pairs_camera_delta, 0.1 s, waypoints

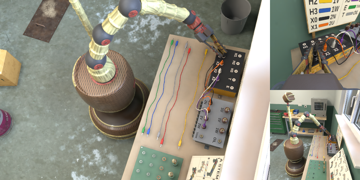R 497 -219 1818, 70 70 14, -68 72 -16, 19. Camera 1788, -17 -36 -92

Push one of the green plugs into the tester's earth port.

position x=-9 y=-10 z=-5 rotation rx=-0.3 ry=+0.8 rz=-0.1
